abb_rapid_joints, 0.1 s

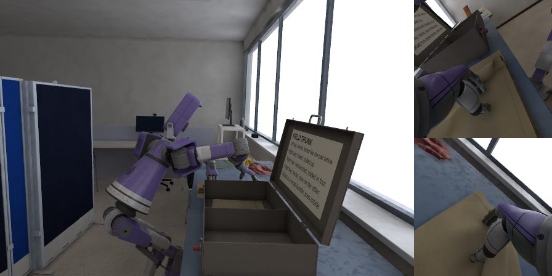R joints -37 140 60 106 60 -70 99, 596 -180 22, 0 1 -100, 91 -41 -1, 79, tips 15 0 124, 21 94 126, 4 94 126, -13 95 121. L joints 107 26 -77 114 93 -67 -26, 374 -70 21, -1 0 -100, 33 94 0, 31, tips 15 -24 124, 21 -69 125, 4 -70 125, -13 -70 122. Torso joints 285. Base. Camera -634 -1438 543, 58 81 -12, 82 -58 3
T_ROB_R: MoveAbsJ [-36.9,140.1,60.0,105.8,59.6,-70.0,98.8], vmax, fine, tool0;
T_ROB_R: g_MoveTo 79.4;
T_ROB_R: Set_thumb [15.3,-0.4,124.3];
T_ROB_R: Set_index [20.8,94.0,125.6];
T_ROB_R: Set_middle [4.0,94.1,125.7];
T_ROB_R: Set_ring [-12.6,94.7,121.5];
T_ROB_L: MoveAbsJ [107.2,25.9,-76.8,114.0,93.1,-67.4,-26.0], vmax, fine, tool0;
T_ROB_L: g_MoveTo 30.5;
T_ROB_L: Set_thumb [14.8,-23.9,124.3];
T_ROB_L: Set_index [21.0,-69.4,125.1];
T_ROB_L: Set_middle [4.0,-69.5,125.3];
T_ROB_L: Set_ring [-12.7,-70.0,122.0];
Set_torso [284.9];
Set_base [0.0,0.0,0.0];

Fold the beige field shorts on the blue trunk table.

T_ROB_R: MoveAbsJ [-36.0,137.5,59.2,108.2,58.9,-69.9,98.7], vmax, fine, tool0;
T_ROB_R: Set_thumb [15.4,-0.3,124.3];
T_ROB_R: Set_index [20.8,93.9,125.5];
T_ROB_R: Set_middle [4.0,94.2,125.7];
T_ROB_R: Set_ring [-12.5,94.3,121.3];
T_ROB_L: MoveAbsJ [107.3,24.1,-77.3,114.4,91.6,-67.0,-23.6], vmax, fine, tool0;
T_ROB_L: Set_thumb [15.2,-24.6,123.8];
T_ROB_L: Set_index [21.0,-69.6,125.1];
T_ROB_L: Set_middle [4.0,-69.4,125.4];
T_ROB_L: Set_ring [-12.7,-70.5,122.0];
